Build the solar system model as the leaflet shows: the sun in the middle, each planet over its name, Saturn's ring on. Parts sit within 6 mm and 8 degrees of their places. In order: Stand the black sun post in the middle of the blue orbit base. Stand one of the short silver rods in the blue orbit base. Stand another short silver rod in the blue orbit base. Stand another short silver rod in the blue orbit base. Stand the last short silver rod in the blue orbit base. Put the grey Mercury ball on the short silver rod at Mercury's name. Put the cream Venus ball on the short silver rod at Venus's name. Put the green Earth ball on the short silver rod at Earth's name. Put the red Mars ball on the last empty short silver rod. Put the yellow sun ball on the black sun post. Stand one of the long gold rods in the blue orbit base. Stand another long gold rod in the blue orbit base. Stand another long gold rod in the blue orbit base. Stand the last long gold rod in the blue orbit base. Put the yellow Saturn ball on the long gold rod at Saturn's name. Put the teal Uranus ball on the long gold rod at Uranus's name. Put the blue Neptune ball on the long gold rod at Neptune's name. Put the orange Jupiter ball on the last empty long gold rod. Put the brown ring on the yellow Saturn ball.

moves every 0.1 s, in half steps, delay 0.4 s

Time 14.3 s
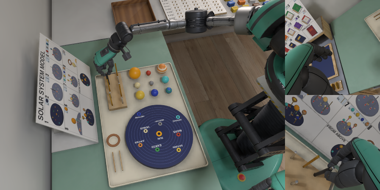C557 R459698414500600500404500472000t515536625i516557626m506543570r490540562l479539556e559662454 L576645281500600500594500533096t515512623i521394624m504394625r488393622l472396602e657640242

R512410485500496500500
R522406475502494499500
R534418460501492497500
R548440445501488497500
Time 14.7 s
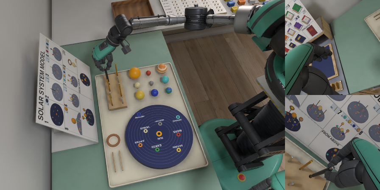C557 R460688414500600500404500471000t515536625i516557626m506543569r490541561l479540555e558659454 L576645281500600500595500533096t515512623i521394624m504394625r488393622l472396602e657640242

R562464429499486498500
R570486419499484498500
R577506415498482497500e504510502
R576518413500482496500
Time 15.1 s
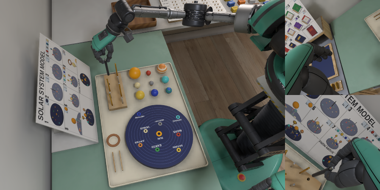C557 R464671409500600500405500468000t515536625i516557626m506543569r490541561l479540555e556654453 L576645281500600500594500533096t515512623i521394624m504394625r488393622l472396602e657640242

R577528415500482496500
R574534414498482497500
R574540414498482497500
R573540417499482498500
